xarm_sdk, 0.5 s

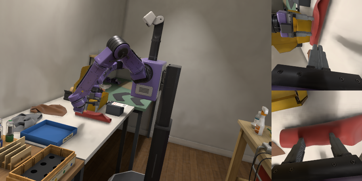R 381 171 60, -1 22 -98, -100 -6 0, 65. L 370 334 116, 22 -82 -52, -3 53 -85, 2. Base. Camera -161 1491 554, 19 -96 -22, -96 -23 17
right.set_servo_cartesian([381.0, 171.5, 59.5, -179.8, 12.5, -86.4])
right.set_gripper_position(586)
left.set_servo_cartesian([370.1, 334.4, 116.0, -121.7, 5.2, -168.0])
left.set_gripper_position(14)
base.move(0.0, 0.0, 0.0)

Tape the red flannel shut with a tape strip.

right.set_servo_cartesian([381.8, 166.3, 58.1, -179.9, 12.4, -86.4])
left.set_servo_cartesian([370.2, 334.4, 116.0, -121.6, 5.1, -168.0])
left.set_gripper_position(25)
